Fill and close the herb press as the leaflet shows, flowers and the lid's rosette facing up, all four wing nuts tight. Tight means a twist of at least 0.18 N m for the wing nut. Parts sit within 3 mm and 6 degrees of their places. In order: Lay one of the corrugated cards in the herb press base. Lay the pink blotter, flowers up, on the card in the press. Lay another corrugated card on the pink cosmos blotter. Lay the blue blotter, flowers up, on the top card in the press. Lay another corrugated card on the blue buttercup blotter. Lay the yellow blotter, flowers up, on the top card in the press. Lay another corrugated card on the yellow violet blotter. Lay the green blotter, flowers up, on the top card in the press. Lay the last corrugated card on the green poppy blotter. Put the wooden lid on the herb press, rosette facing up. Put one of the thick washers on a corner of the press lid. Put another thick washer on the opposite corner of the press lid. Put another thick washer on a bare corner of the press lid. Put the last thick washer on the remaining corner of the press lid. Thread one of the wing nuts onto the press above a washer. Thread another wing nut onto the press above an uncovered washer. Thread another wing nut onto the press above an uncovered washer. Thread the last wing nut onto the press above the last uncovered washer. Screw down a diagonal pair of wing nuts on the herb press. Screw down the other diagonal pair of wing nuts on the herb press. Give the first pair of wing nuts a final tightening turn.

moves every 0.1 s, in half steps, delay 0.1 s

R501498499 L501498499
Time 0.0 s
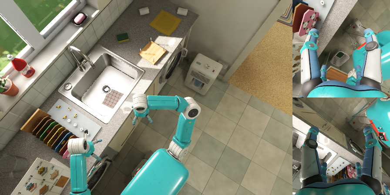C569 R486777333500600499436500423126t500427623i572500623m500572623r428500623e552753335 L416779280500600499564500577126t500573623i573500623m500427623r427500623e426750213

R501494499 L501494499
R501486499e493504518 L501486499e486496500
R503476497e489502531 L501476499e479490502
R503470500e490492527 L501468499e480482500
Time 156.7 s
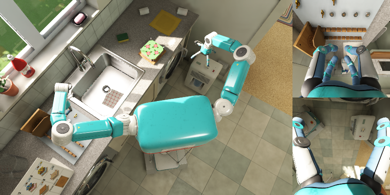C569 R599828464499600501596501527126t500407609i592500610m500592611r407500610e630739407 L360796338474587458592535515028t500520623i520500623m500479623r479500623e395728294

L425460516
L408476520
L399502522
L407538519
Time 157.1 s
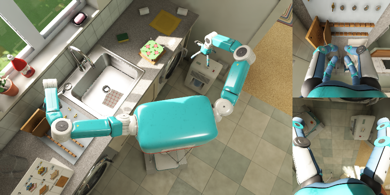C569 R600828464499600501596501526126t500407609i592500610m500592611r407500610e630739407 L344789342474587458593535515028t500520623i520500623m500479623r479500623e391733300

L420566509
L436578495500502503500
L451578484
L469560478
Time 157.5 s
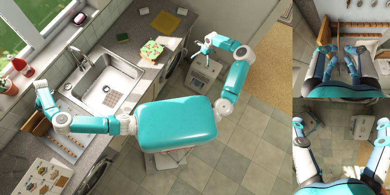C569 R600828464499600501596501526126t500407609i592500610m500592611r407500610e630739407 L327802344474587458593535515028t500520623i520500623m500479623r479500623e386745310

L484542482
L493520490
L499504496
hold
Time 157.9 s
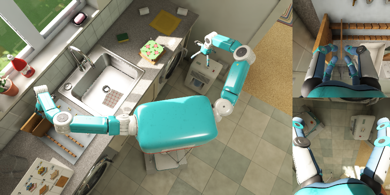C569 R600828464499600501596501526126t500407609i592500610m500592611r407500610e630739407 L322812341473586458592536514028t500520623i520500623m500479623r479500623e385749312

hold
hold
hold
hold
L498510494
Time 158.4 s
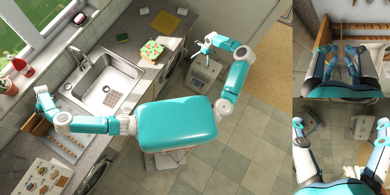C569 R600828464499600501596501526126t500407609i592500610m500592611r407500610e630739407 L322812340473587458592536514028t500520623i520500623m500479623r479500623e385749312

L494522489
L491532484
L490536480
L491530484
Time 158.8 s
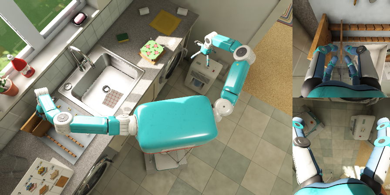C569 R600828464499600501596501526126t500407609i592500610m500592611r407500610e630739407 L321818338473587458592536514028t500520623i520500623m500479623r479500623e385751312

L493522488
L497510492
L499502496
hold
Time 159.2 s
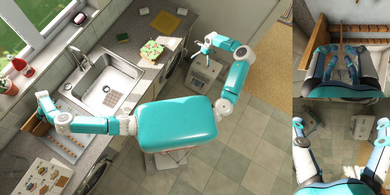C569 R600828464499600501596501526126t500407609i592500610m500592611r407500610e630739407 L319822336473587458592536514028t500520623i520500623m500479623r479500623e384753312

hold
Lt500494500i494500500m500504501r504500501
hold
Lt500494500i494500500m500504500r505500500
Lt500494500i494500500m500506500r506500500
Lt500494500i494500500m500506500r506500500
